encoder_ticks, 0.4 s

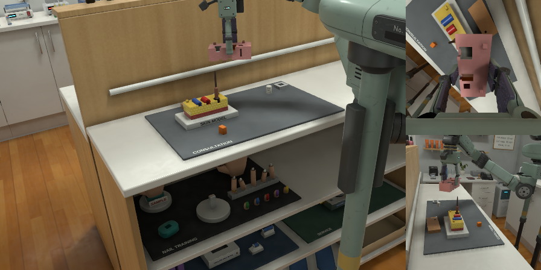R joints 24 116 -71 75 -67 113 -8, 720 170 221, 0 0 -100, 93 -37 0, 56. Torso joints 577. Base. Camera -405 555 525, 87 -21 -45, -28 -96 -8
2318,3370,1235,2902,1282,3335,1960,56,577,0,0,2048

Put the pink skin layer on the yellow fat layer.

2190,3368,1237,2870,1263,3345,1756,48,577,0,0,2048
